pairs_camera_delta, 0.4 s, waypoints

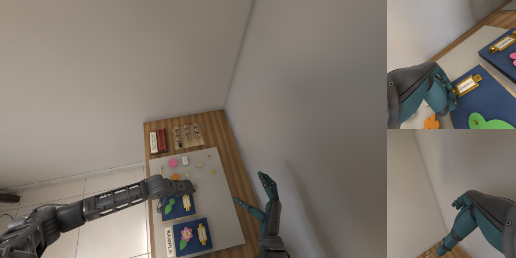R 185 195 532, -46 -50 73, 66 -75 -10, 96, tips 15 -12 123, 21 106 124, 4 106 125, -13 107 122. L -39 319 801, 1 50 86, -98 18 -10, 2, tips 18 -34 106, 19 -56 107, 7 -45 63, -10 -43 56. Base. Camera 900, 0 -50 -87

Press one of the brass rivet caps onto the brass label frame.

R: position x=+1 y=+0 z=-1 | L: position x=+0 y=-1 z=-4 rotation rx=+0.1 ry=-0.3 rz=+0.1 grip=-2 thumb thumb_x=+1 thumb_y=-13 thumb_z=-6 index index_x=+3 index_y=+13 index_z=-7 middle middle_x=+0 middle_y=+0 middle_z=+1 ring ring_x=+0 ring_y=+0 ring_z=+0 | base forward=+0 left=+0 turn_left=+0.0
